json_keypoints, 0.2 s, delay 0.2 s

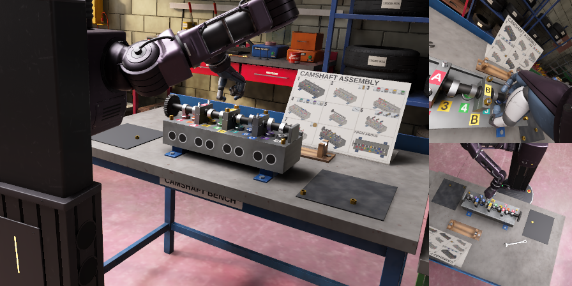R 455 -221 194, 0 0 -100, 81 -58 0, 18, tips 13 18 91, 14 61 92, 5 36 62, -8 34 55, -18 33 49. Base. Camera -676 -611 445, 89 34 -31, 37 -93 5
{"arm": {"points": [454.8, -220.7, 313.6, 439.5, -209.4, 193.5, 470.7, -231.6, 193.6], "thumb": [13.5, 17.7, 90.5], "index": [14.1, 60.8, 91.5], "middle": [5.5, 36.4, 61.7], "ring": [-8.2, 33.6, 54.7], "little": [-18.2, 32.6, 49.0]}, "base": [0.0, 0.0, 0.000]}

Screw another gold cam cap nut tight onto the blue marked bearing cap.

{"arm": {"points": [427.4, -311.2, 313.6, 411.3, -300.8, 193.6, 444.1, -320.7, 193.6], "thumb": [13.6, 17.7, 90.5], "index": [14.1, 60.6, 91.6], "middle": [5.5, 36.9, 62.1], "ring": [-8.2, 33.6, 55.7], "little": [-18.0, 32.7, 49.1]}}
